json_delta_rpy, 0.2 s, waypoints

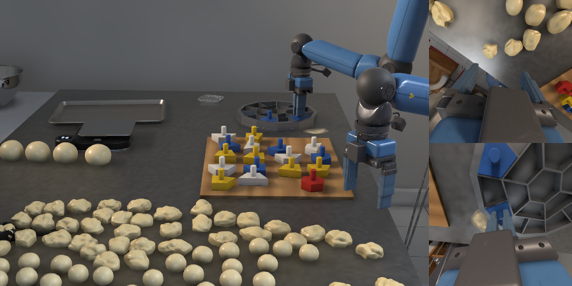R 226 -565 51, 0 0 -100, -20 -98 0, 14. L 591 178 122, 0 0 -100, 0 -100 0, 94. Base. Camera 1429 1078 644, -45 -83 -33, -88 47 0

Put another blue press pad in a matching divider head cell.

{"right": {"position": {"x": 0.1, "y": 0.0, "z": 0.4}, "rotation": {"roll": -0.1, "pitch": 0.0, "yaw": 0.0}, "grip": 0.32}, "left": {"position": {"x": 0.1, "y": 0.0, "z": -0.1}}, "base": {"forward": 0.1, "left": 0.1, "turn_left": 0.0}}
